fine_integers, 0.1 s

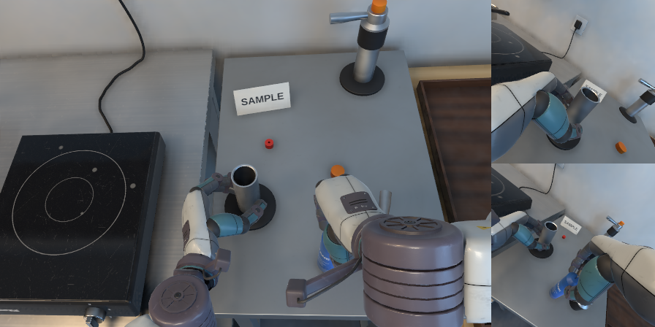R 694 211 128, 0 0 -100, 100 8 0, 28, tips 22 31 153, 30 81 154, 6 78 154. L 805 349 54, 57 -65 -50, -76 -65 0, 38, tips 22 -28 153, 30 -86 154, 6 -87 154. Camera 488 292 703, 51 7 -86, -1 -100 -9
69366,21123,12839,21300,23061,2,2822,2195,3085,15285,2976,8085,15412,589,7811,15425,80453,34885,5383,21935,-10074,12679,3850,2179,-2760,15292,2972,-8609,15430,572,-8690,15444

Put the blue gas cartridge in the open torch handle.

69385,21182,13150,21298,23063,3,1257,2287,4561,14942,2975,7087,15164,589,7259,15231,80425,34895,5404,21932,-10075,12679,2259,2380,-5706,14496,2973,-6713,14931,621,-7544,15145
